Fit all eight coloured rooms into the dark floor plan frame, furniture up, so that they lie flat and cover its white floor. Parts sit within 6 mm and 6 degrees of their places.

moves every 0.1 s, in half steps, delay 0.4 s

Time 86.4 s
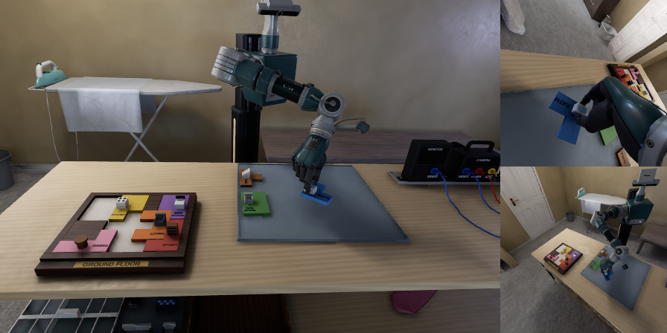C527 R543600426505600501439504421008t515530624i516562625m507545562r490542556l478542551e486531483

R440498433500458496500e460524504
R440498433501460496500e471526504
R440498433499460497500e483526500
R447498442499464497500e494524498
R457496454499472497500
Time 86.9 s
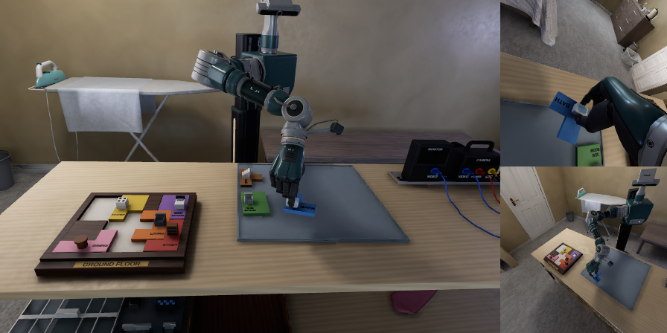C527 R528600408508600503471505405008t515530624i516562625m507545562r490542556l478542551e471534485

R471496470499480497500
R483496483498486499500
R492498493
hold
hold
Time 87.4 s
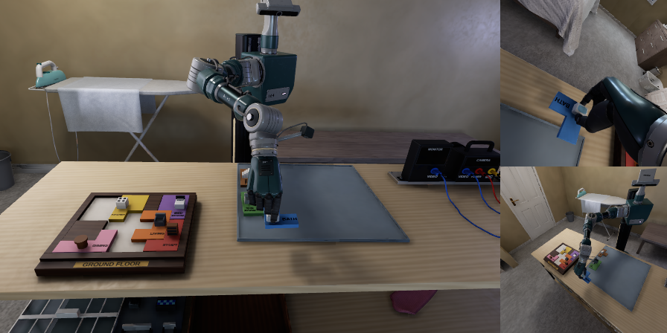C527 R515600393509599507500507400008t515530624i516562625m507545562r490542556l478542551e466539485

hold
hold
hold
R500498506t503517495
hold
R500498504
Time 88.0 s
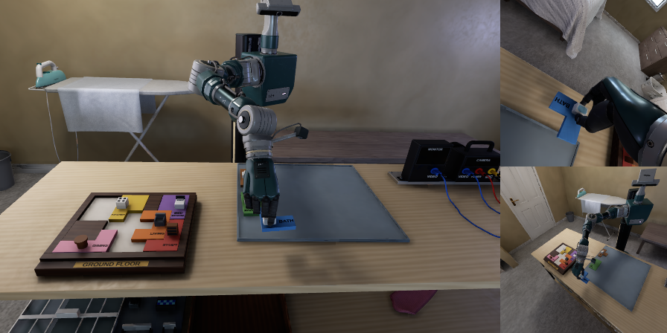C527 R514600391509599507505506400008t515530624i516562625m507545562r490542556l478542551e467541485

hold
hold
hold
B499498500
B496494500
B491487500
